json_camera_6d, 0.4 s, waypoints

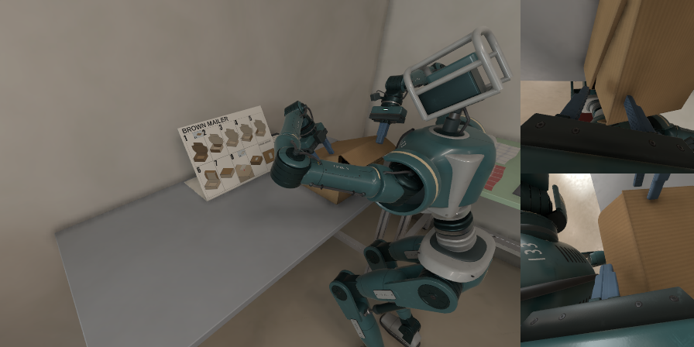R 434 -120 948, -28 96 4, -60 -21 77, 0. L 241 -58 961, 58 71 39, 59 -70 39, 64. Base. Camera 624, -2 -86 -52
{"right": {"position": [0.434, -0.120, 0.948], "rotation": [-0.749, -0.188, -0.635, -0.602, -0.208, 0.771], "gripper": 0.000}, "left": {"position": [0.241, -0.058, 0.961], "rotation": [-0.555, -0.005, 0.832, 0.592, -0.705, 0.391], "gripper": 0.064}, "base": [0.000, 0.000, 0.000]}

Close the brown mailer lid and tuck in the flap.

{"right": {"position": [0.424, -0.082, 0.945], "rotation": [-0.766, -0.180, -0.617, -0.594, -0.171, 0.786], "gripper": 0.000}, "left": {"position": [0.240, -0.058, 0.961], "rotation": [-0.556, -0.006, 0.831, 0.592, -0.704, 0.391], "gripper": 0.063}, "base": [0.000, 0.000, 0.000]}
